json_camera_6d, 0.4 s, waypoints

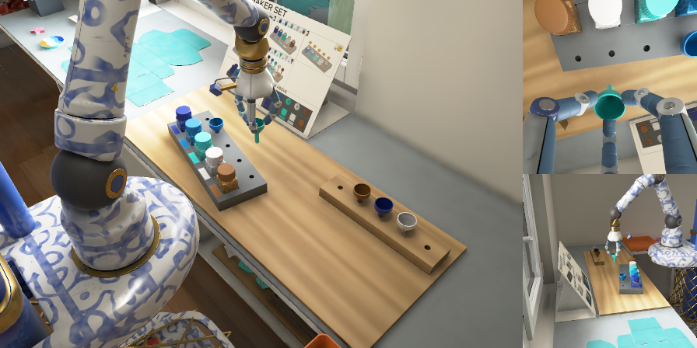R -12 -125 1056, 3 72 70, 16 -69 71, 33, tips 0 -24 145, 21 12 145, -22 12 145. Base. Camera 798, -2 -72 -69
{"arm": {"position": [-0.012, -0.125, 1.056], "rotation": [-0.986, -0.091, 0.139, 0.163, -0.690, 0.705], "gripper": 0.033, "thumb": [0.000, -0.024, 0.145], "index": [0.021, 0.012, 0.145], "middle": [-0.022, 0.012, 0.145]}, "base": [0.000, 0.000, 0.000]}

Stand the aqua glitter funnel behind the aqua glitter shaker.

{"arm": {"position": [-0.084, -0.144, 1.095], "rotation": [-0.986, -0.095, 0.134, 0.162, -0.690, 0.706], "gripper": 0.018, "thumb": [0.000, -0.011, 0.140], "index": [0.001, 0.002, 0.135], "middle": [-0.001, 0.002, 0.135]}, "base": [0.000, 0.000, 0.000]}
